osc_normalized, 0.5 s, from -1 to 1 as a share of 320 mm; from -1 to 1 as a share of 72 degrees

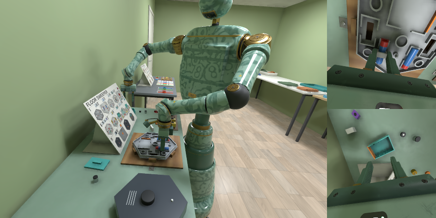R 323 -461 121, 0 0 -100, -86 51 0, 47. L 411 68 49, 0 0 -100, -66 -76 0, 24. Base. Camera 827 537 512, -60 -70 -38, -77 63 6

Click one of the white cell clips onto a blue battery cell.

[0.010, -0.050, -0.026, 0.000, 0.000, 0.007, 0.15, 0.000, -0.002, 0.003, 0.000, 0.007, -0.005, 0.29, 0.000, 0.000, 0.000]
